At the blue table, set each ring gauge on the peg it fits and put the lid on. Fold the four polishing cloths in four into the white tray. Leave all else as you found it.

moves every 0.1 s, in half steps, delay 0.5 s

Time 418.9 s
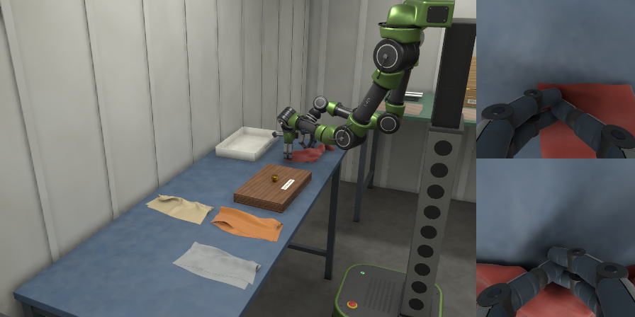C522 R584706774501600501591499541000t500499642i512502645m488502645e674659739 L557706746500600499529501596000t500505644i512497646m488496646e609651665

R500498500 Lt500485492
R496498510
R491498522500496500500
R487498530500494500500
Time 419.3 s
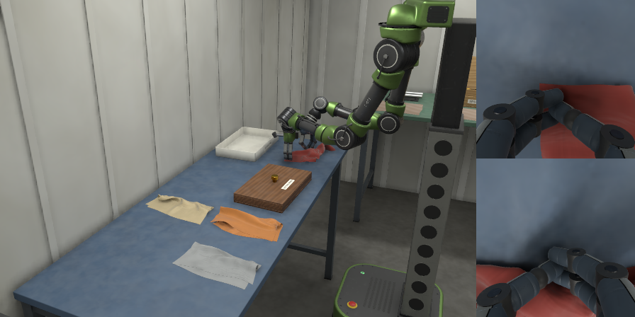C522 R584707774501600501591499541000t500499642i512502645m488502645e674659739 L557707746500600499529501596000t500501643i512499645m488499645e609651665

R487500534500494500500 Lt500485491
R487500534500494500500
R487498536500494500500
R487498534502492500500
R487498536
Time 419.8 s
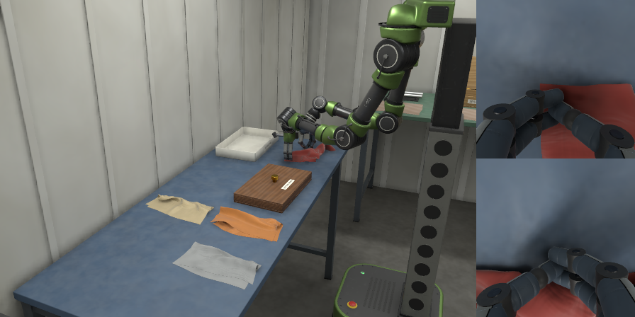C522 R583707777501600501591499542000t500499642i512502645m488502645e673659739 L557707746500600499529501596000t500502643i512499645m488499645e609651665

R485498535500494500500
R487498532500494500500
R491498524
Rt500509495i500491495m500492496
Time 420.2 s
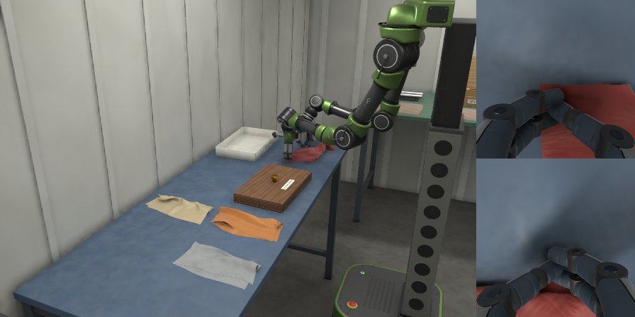C522 R581707783501600500589499545000t500499642i512502645m488502645e668658743 L557707746500600499529501596000t500502643i512499645m488499645e609651665

Rt500503498i500496498m500497498
Rt500497502i500501501m500502501
R500498498t500497501m500502501
Ri500501500
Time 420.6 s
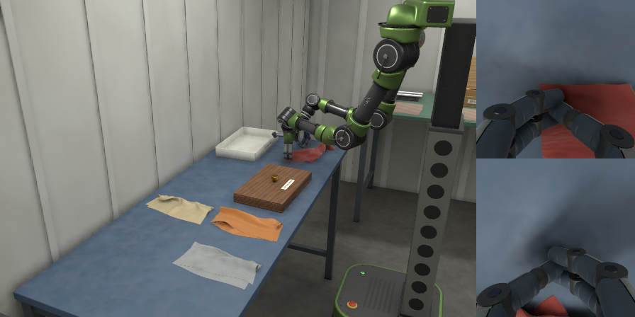C522 R578707789501600501587499549000t500499642i512502645m488502645e664657747 L557707746500600499529501596000t500502643i512499645m488499645e609651665

Rm500501500
hold
R500500498
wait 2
R502490496500486500500
R506482494500472500500
R508476488500462500500
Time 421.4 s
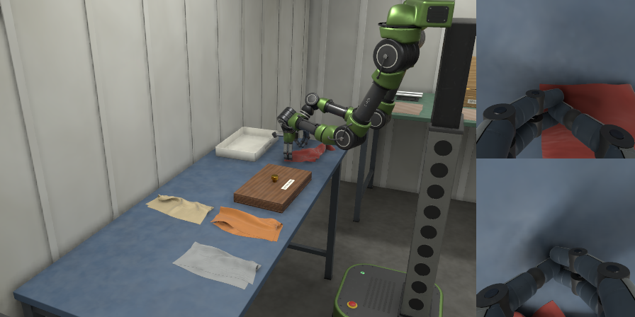C522 R578707790501600501587499549000t500496643i512503646m488504646e663657748 L557707746500600499529501596000t500502643i512499645m488499645e609651665

R511480482500460500500
R513486474500462500500
R515492467500462500500
R517496463500460500500m500499500
R517500461500460498500
R517500459500460498500
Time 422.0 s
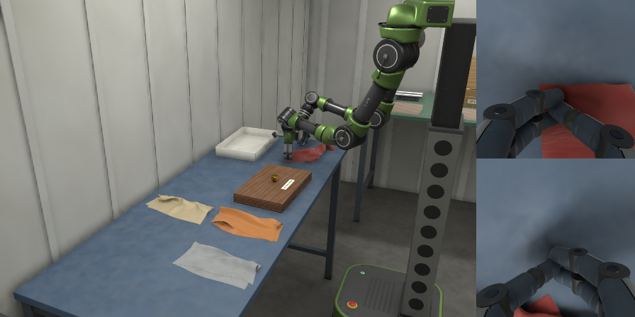C522 R578705790501600501580499560000t500496643i512503646m488504646e662657749 L557707746500600499529501596000t500502643i512499645m488499645e609651665

R517502461500462500500
R515502463498468500500
R511504470498476500500
R505506478500486498500
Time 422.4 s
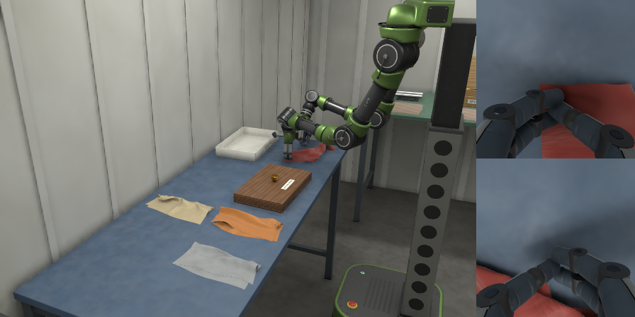C522 R581703785500600502564499577000t500496643i512503646m488504646e662657748 L557707746500600499529501596000t500502643i512499645m488499645e609651665

R503510484
R502512490500498500500i500499500
R502512494t500507497i500494497m500495497
R500510496t500514492i500488494m500489494
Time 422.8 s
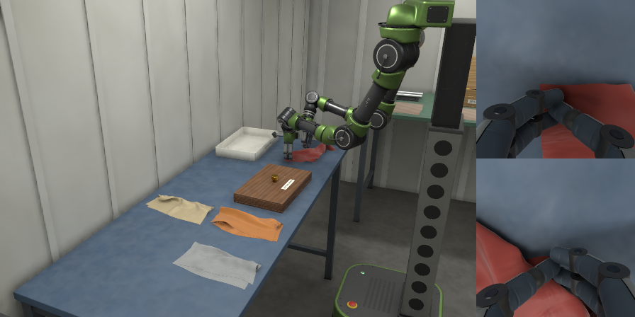C522 R583704778500600502545498589000t500495643i512503646m488504646e663657746 L557707746500600499529501596000t500502643i512499645m488499645e609651665

R500508498t500517491i500486493m500486493
R502506498i500486493
hold
Rm500488494
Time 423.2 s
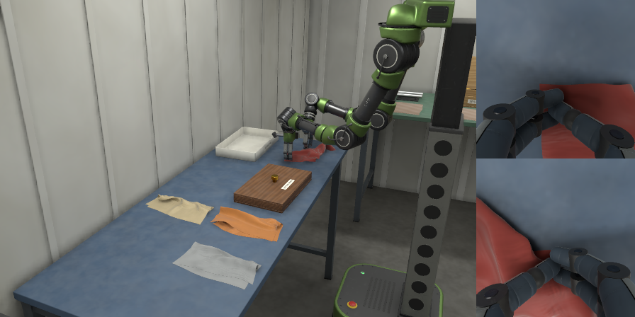C522 R584705775501600502539498592000t500495643i512503646m488504646e664657745 L557707746500600499529501596000t500502643i512499645m488499645e609651665

hold
hold
L496502490
L489502482500502500500
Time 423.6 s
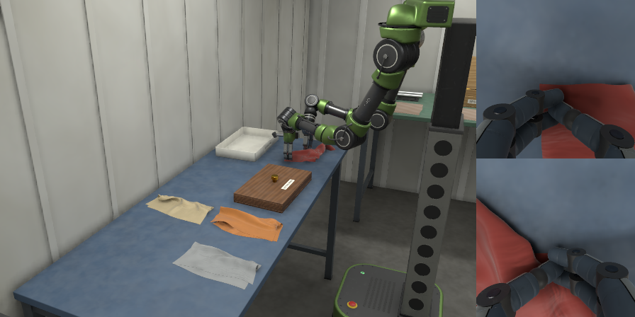C522 R584707775500600501539499592000t500499642i512501645m488502645e664657745 L557707746500600499529501596000t500502643i512499645m488499645e609651665

L485502475500504500500
R500500498 L483502473500506500500
L483502473498506500500
L483502473498506500500
L483502473500506500500
L483502473500506500500
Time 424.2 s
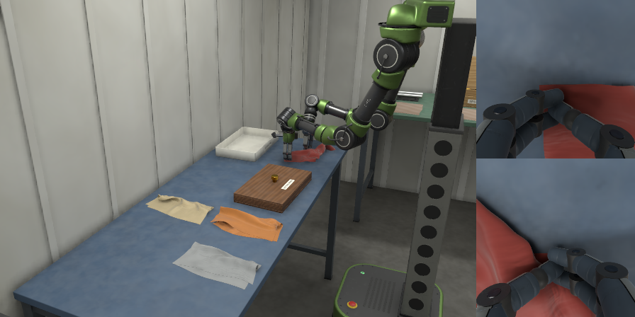C522 R584707775500600501539499592000t500499642i512501645m488502645e664657745 L556707745500600499530501595000t500502643i512499645m488499645e609651664

L483502473500506500500
L483502473
L483502473500506500500
L485502475
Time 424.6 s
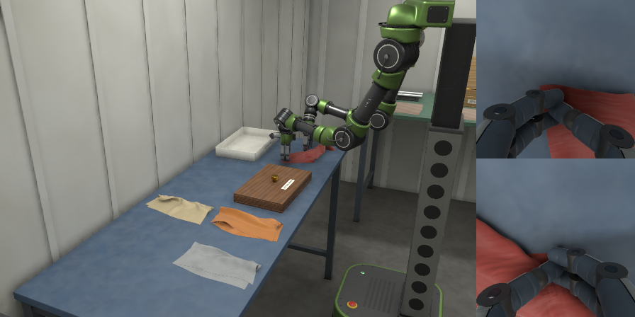C522 R584707775500600501539499592000t500499642i512501645m488502645e664657745 L553707741500600499533501594000t500502643i512499645m488499645e608651663

L489502480500504500500
hold
hold
hold
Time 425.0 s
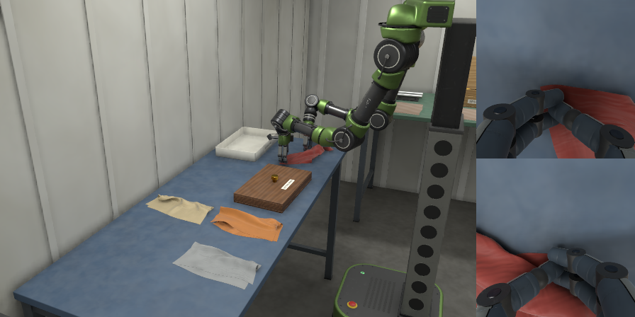C522 R584707775500600501539499592000t500499642i512501645m488502645e664657745 L550707737500600499536501593000t500502643i512499645m488499645e607651661

hold
R502498500490500504500
R502498502480500509500
R502500504472500513500
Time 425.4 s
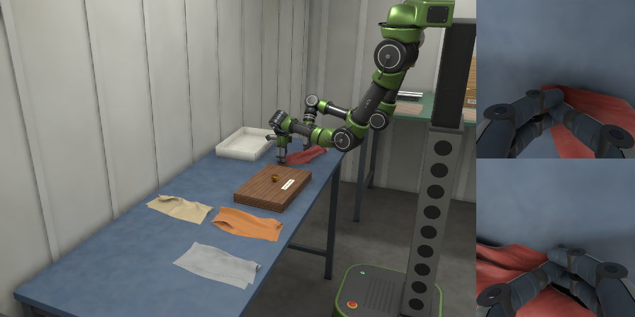C522 R584707775500600501539499592000t500499642i512501645m488502645e664657745 L548707734500600499538501592000t500502643i512499645m488499645e606651660

R500500506470500513500 L502502498
R498500506468500513500 L502502500
R494500508470500513500 L500502500
R488498512480500509500 L498502502
R481498517490500504500 L496502504
R475498521 L494502504
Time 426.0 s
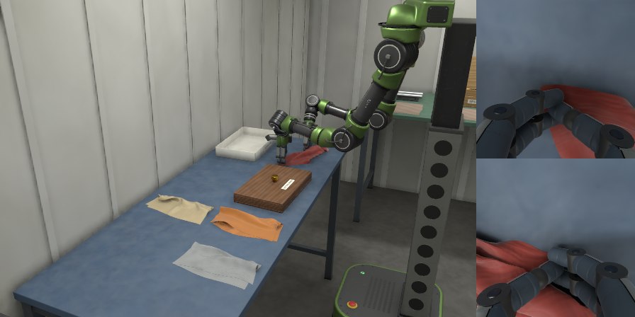C522 R584707775496600492539509592000t500499642i512501645m488502645e664657747 L548707734500600499538501592000t500502643i512499645m488499645e606651660

R471500523 L492502506
R469500525 L492502506
R469498525 L492502506
R469498525 L492502504
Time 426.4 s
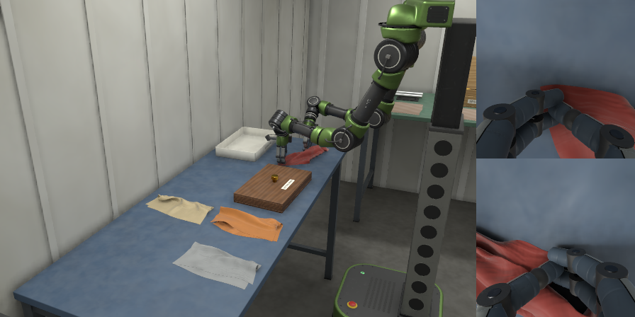C522 R583707776489596475538527589000t500499642i512501645m488502645e662656751 L548707735500600499538501592000t500502643i512499645m488499645e606651661

R469498523 L492502504
R469498523t500508496i500492496m500493497 L492502506
R469498523t500502499i500497499m500498499 L490502506
R469498521t500496502i500501501m500503501 L488502506
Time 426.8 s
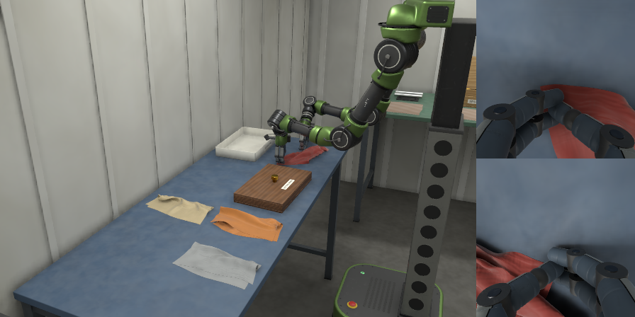C522 R578707781489596474537528588000t500499642i512501645m488502645e657654755 L547707736500600499538501592000t500502643i512499645m488499645e604650662

R469498519i500501500 L486502506500498500500
R469498517 L484502509500496500500
R471500517i500501500 L482502509
R471500517t500498500 L482502509500496500500
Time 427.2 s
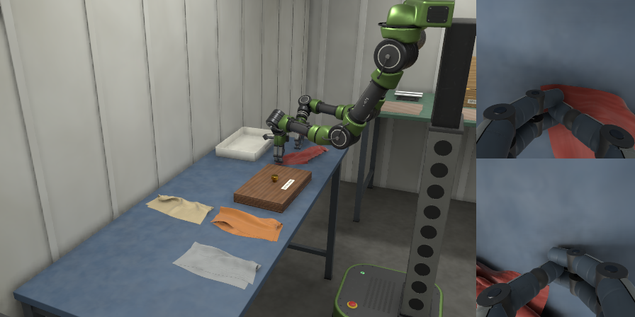C522 R572707785489596474537528588000t500499642i512501645m488502645e651651760 L545707737500600499538501592000t500502643i512499645m488499645e603649663

R471498517 L482502509500496502500
R471498515 L482502509500494502500
R471498515 L482502509
R478498509
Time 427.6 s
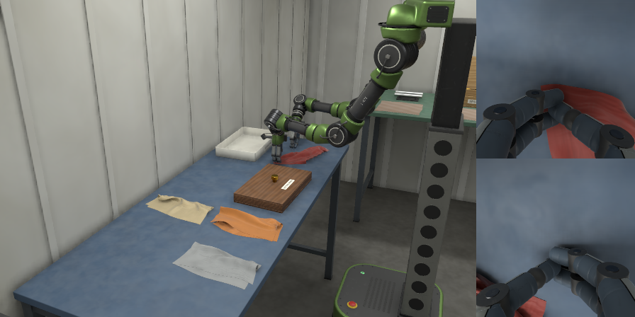C522 R567707789489596474537528588000t500496643i512503646m488504646e646648764 L543707739500600499537501593000t500502643i512499645m488499645e601648665

hold
L500502498
R502498498
hold
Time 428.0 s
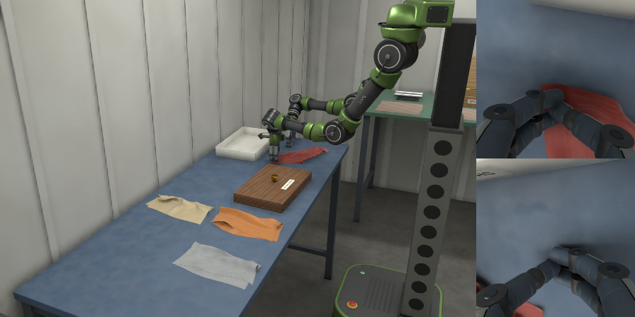C522 R562707792489596474537528588000t500496643i512503646m488504645e640644768 L540707741499600499535501594000t500502643i512499645m488499645e598646667

hold
R504488498
R508478496
R512474490
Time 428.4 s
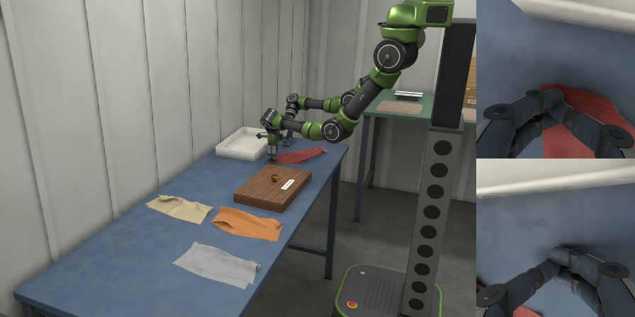C522 R559707794489596474537528588000t500495643i512503646m488504645e638641770 L538707742499600499534501594000t500501643i512499645m488499645e597645668

R515476483502502500500
R523482473502506498500
R531488461504510496500
R538494453504512494500
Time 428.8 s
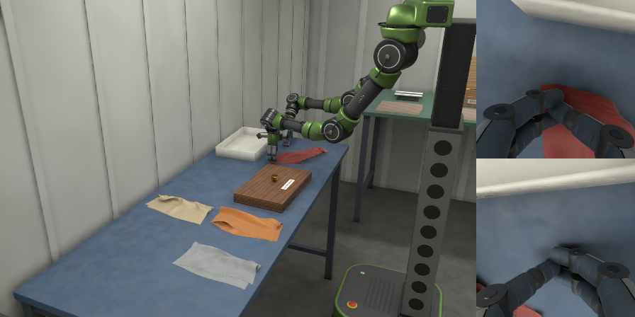C522 R559706794488596474537528588000t500495643i512503646m488504646e638641770 L538707742499600499534501594000t500501643i512499645m488499645e597645668

R542496449506512494500m500499500
R542500447504512494500
R540500447504512494500
R534504453504512496500
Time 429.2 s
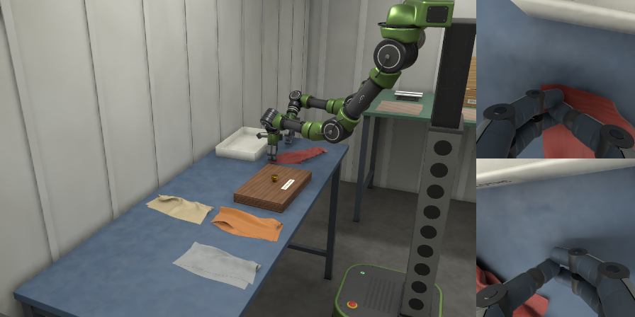C522 R562702791488596475539527588000t500495643i512503646m488504646e641645767 L538707742499600499534501594000t500501643i512499645m488499645e597645668

R529504461504510496500
R519508469
R511510476
R505512482
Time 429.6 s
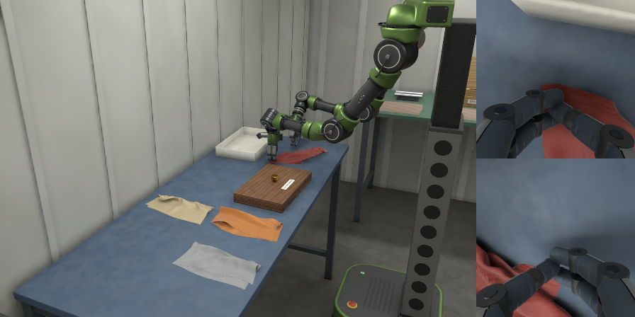C522 R569702782490597479547523585000t500495643i512503646m488504646e650651758 L538707742499600499534501594000t500501643i512499645m488499645e597645668

R502512486
R500510490
R500510494
R502510496
